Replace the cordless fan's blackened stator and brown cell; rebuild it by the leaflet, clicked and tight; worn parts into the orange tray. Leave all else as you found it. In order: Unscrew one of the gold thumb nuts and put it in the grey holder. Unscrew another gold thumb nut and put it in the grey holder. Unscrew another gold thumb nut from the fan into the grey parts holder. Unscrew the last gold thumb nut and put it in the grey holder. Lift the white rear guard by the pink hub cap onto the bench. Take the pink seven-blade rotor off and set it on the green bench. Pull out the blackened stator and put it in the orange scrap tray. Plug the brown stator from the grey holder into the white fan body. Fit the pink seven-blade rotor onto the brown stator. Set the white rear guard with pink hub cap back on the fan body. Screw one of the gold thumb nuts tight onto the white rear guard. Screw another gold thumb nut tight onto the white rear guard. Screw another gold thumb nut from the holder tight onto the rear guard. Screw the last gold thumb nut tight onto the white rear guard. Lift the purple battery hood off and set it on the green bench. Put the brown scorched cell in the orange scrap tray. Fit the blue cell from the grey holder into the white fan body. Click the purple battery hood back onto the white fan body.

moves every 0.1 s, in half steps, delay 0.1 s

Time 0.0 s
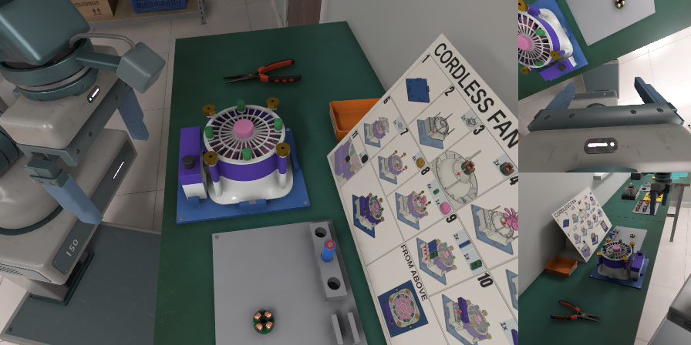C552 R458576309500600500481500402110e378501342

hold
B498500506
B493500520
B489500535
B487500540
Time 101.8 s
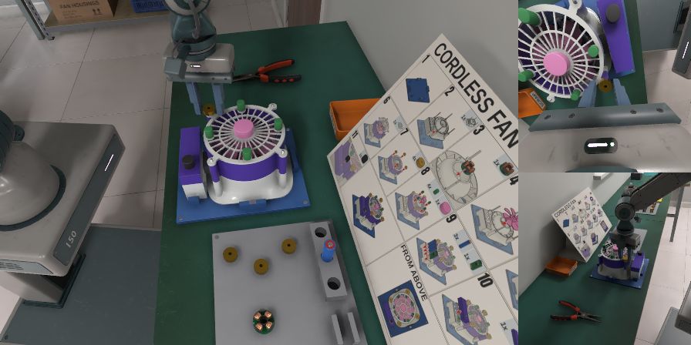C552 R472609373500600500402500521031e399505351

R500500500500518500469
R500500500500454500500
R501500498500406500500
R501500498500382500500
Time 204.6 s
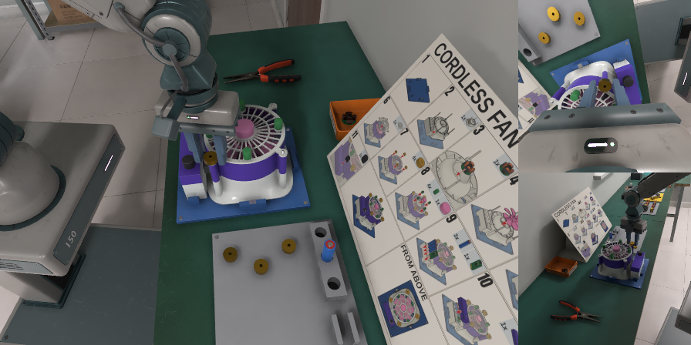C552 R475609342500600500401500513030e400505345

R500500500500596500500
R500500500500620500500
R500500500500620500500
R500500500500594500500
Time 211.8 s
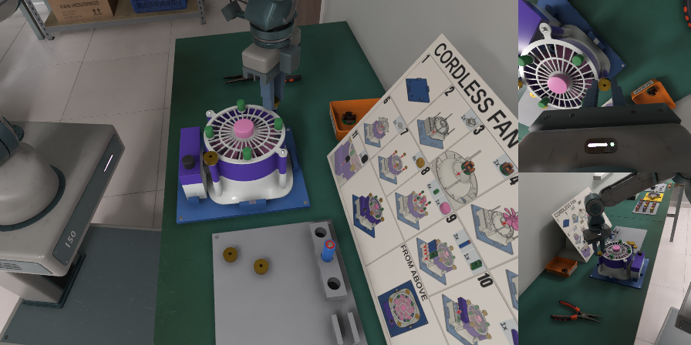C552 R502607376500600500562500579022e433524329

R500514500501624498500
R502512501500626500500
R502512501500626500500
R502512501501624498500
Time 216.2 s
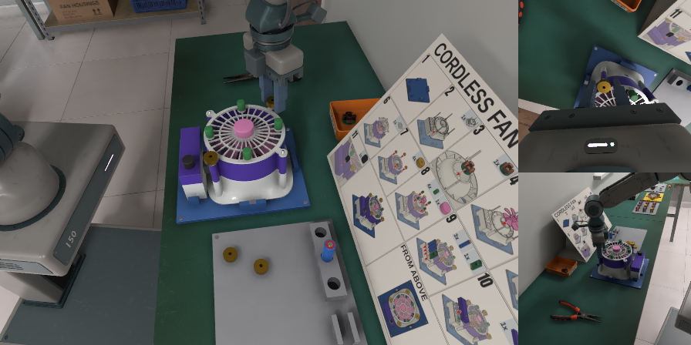C552 R502609376500600500566500425031e428518342

R500502500499378502500
R500502500500378500500
R500502500499378502500e515516463
R500502500499380502500
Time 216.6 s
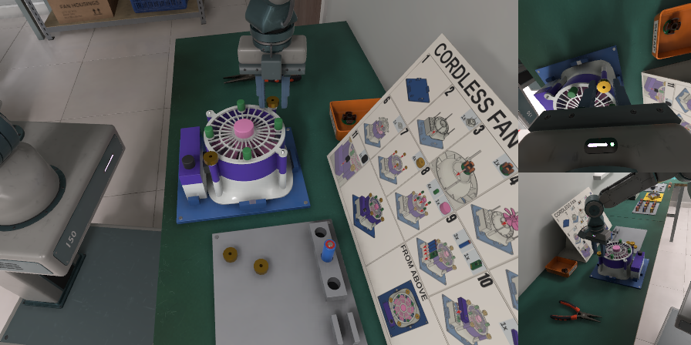C552 R502609377500600500600500505031e430520336

R500500500501380503500
R500500500501386503500
R501502498500428500500
R500502500500482500469
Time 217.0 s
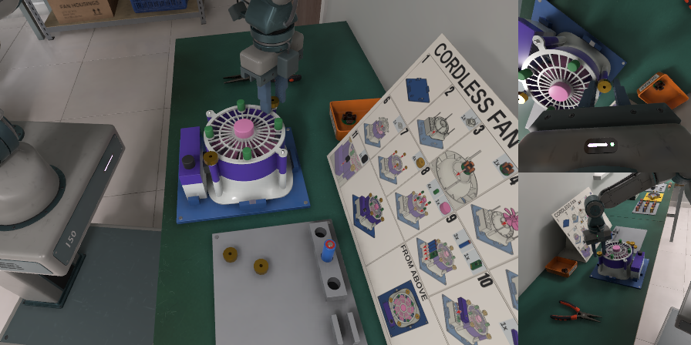C552 R502609377500600500560500580031e434524328

R499498502500546500500
R500498500501594498500
R500498500499618497500
R500498500499622497500
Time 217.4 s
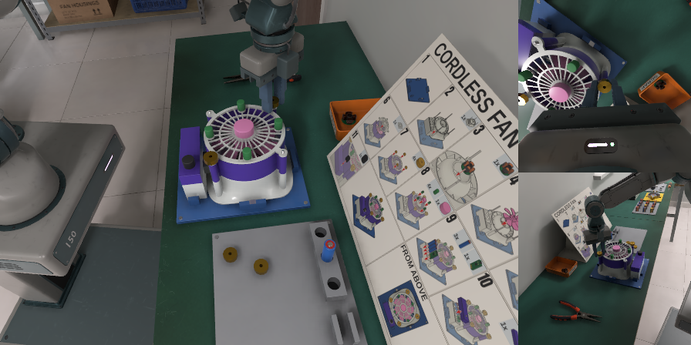C552 R502609376500600500576500564023e433523330

R502496501501622498500
R502496501501622498500
R502496501499622496500
R504496501499622496500e489490526
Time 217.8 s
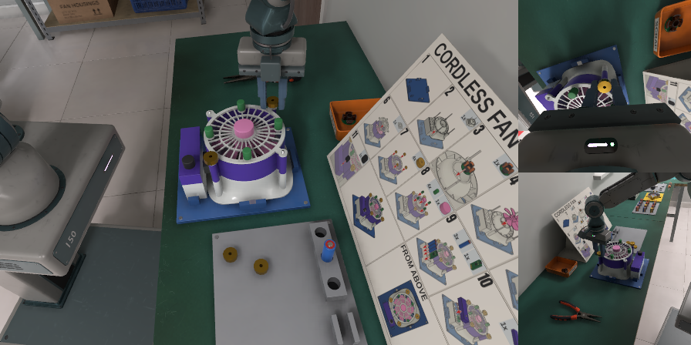C552 R502609376499600500598501481023e430520338

R504496501499622497500
R504494501501622498500
R504494499499622496500
R504494499499622496500
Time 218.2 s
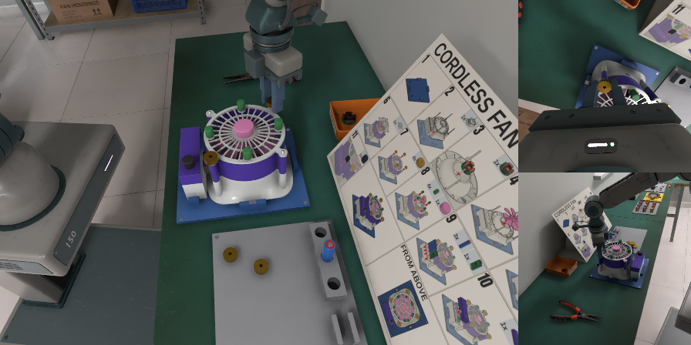C552 R502610377499600500546501411023e428518343

R504494499501622496500
R503494499501622498500
R503494499501622498500
R503492499501622498500
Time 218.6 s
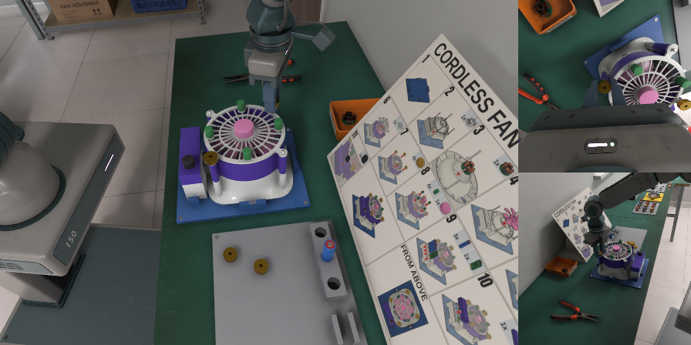C552 R502610377499600500460500408022e426517349

R503492499499622497500
R503492499499622497500
R503492499499622497500
R503492499499622496500
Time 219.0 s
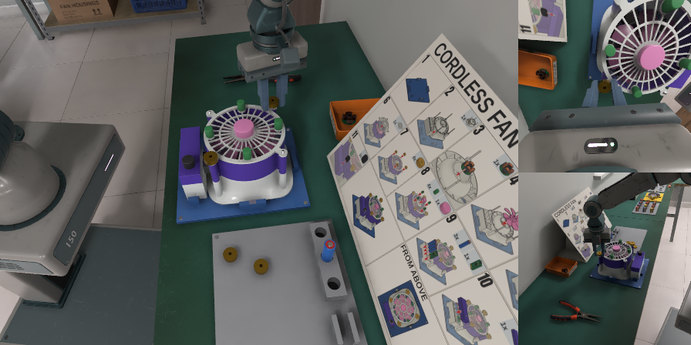C552 R502610377499600500403499474022e424516355

R503492499499622496500
R503492499501622498500
R503490499501622498500e494498517
R503490499499614497500e493498514
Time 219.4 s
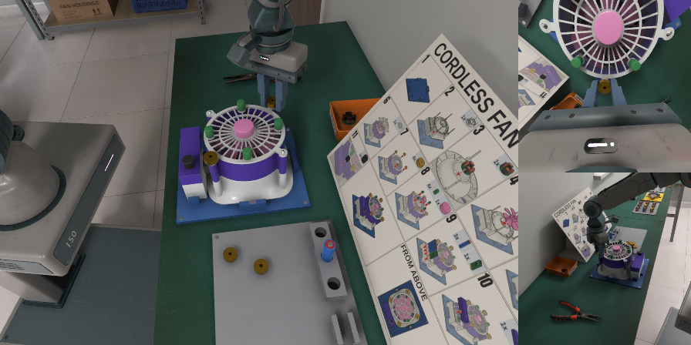C552 R502610377499600500419499559022e423516360

R503490499499572497500
R503490499499528497500
hold
hold
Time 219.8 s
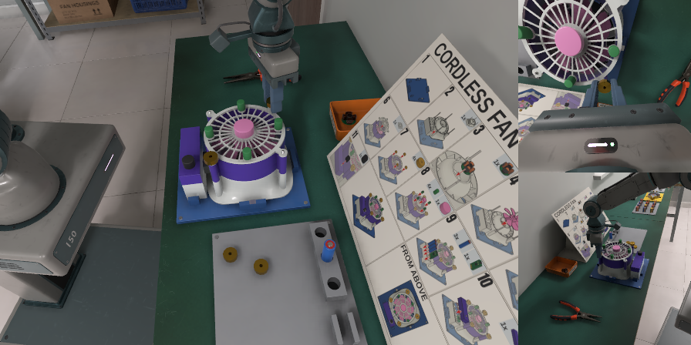C552 R502610377499600500462500593022e422516362

R503490499501448498510
R503492499501398498509
R503492499500378500500
R500502500497378501500
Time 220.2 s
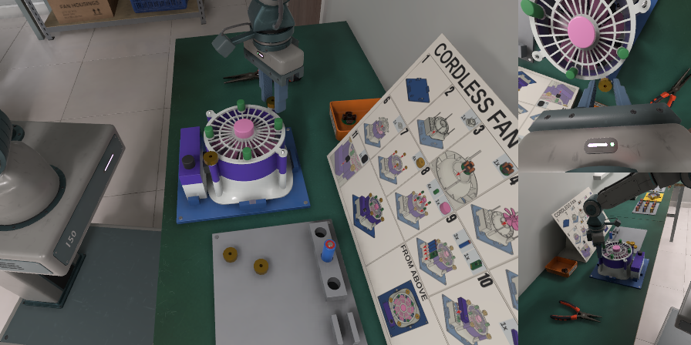C552 R502609376500600500433500574031e422516360

R500502500499378502500
R498502499499378502500
R498502499500378500500
R500502500500378500500
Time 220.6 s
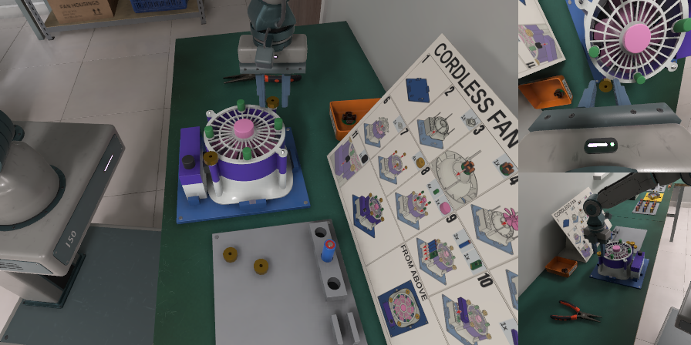C552 R502609376500600500400500494031e424516355

R500500500499378502500
R500500500499378502500
R500500500499378502500e509504469
R499500497499380502500
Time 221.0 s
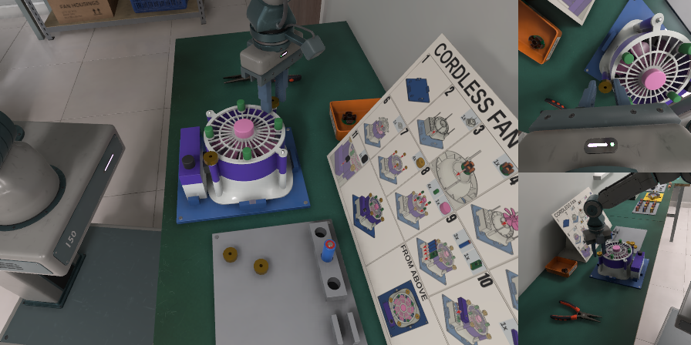C552 R502609377500600500443500418031e425516351

R501500498499380502500
R499500502499378502500
R500502500499378502500
R500502500499378502500
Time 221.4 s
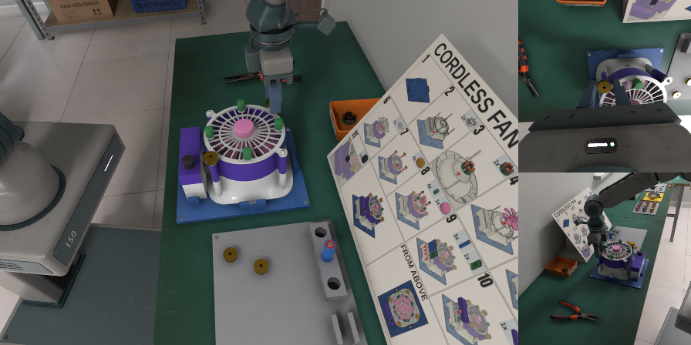C552 R502609377500600500528500404031e427517345

R500500500499378502500
R500500500499378502500e513512464
R500502500501378503500
R501502498501380503500
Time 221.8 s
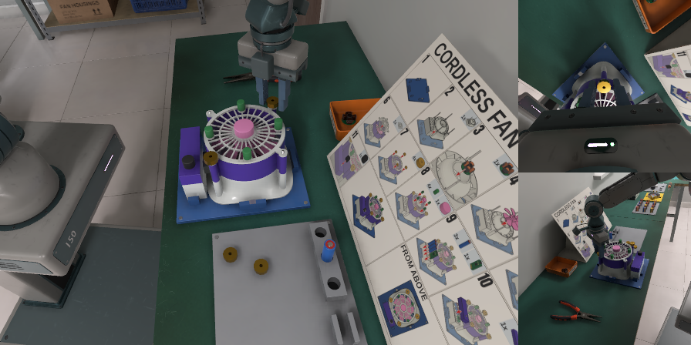C552 R502609377500600500592500462031e429519339

R498502499499380502500
R500500500500378500500
R500502500499378502500
R500500500499386502500
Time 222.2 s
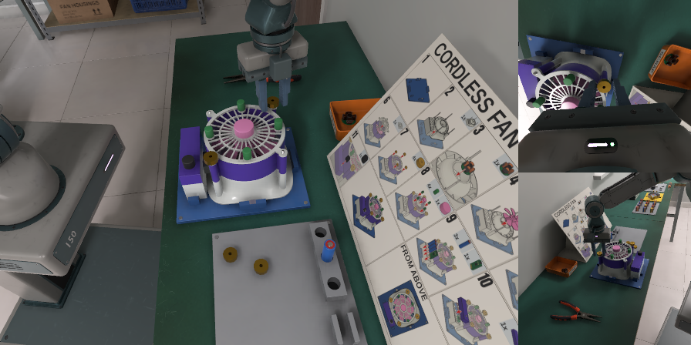C552 R502609377500600500588500548031e432522332

R500500500501428503500
R500500500502482501469
R500500500501546498500
R500500500499594497500
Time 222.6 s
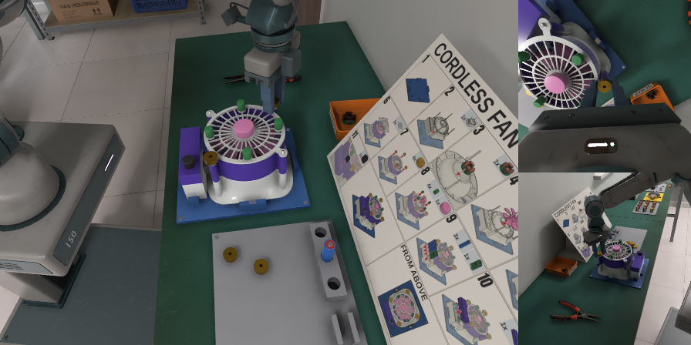C552 R502609376500600500552500585024e434525328

R500500500499618497500e488484530
R499498502501622498500
R501498503501622498500
R501498503501622496500
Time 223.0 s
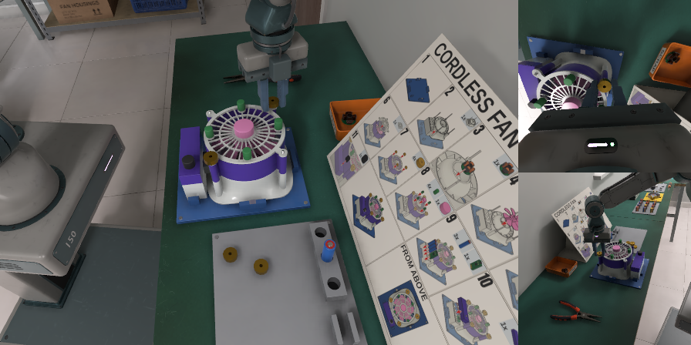C552 R502609376499600500597501525023e431521333

R504496501499622496500
R504496501499622497500
R504496501499622497500
R504496501499622496500
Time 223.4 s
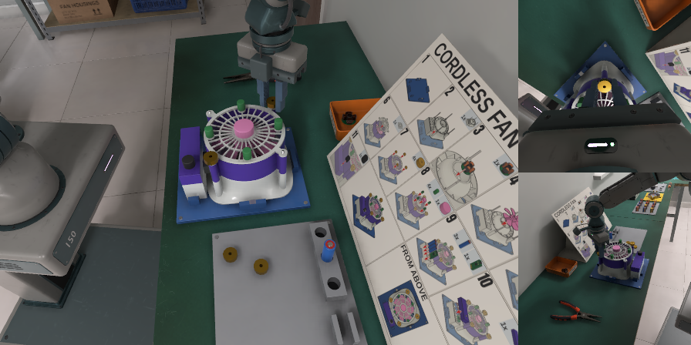C552 R502610376499600500580501440023e429519340

R506496502499622496500
R506496500499622496500
R506494500499622496500
R506494500499622496500
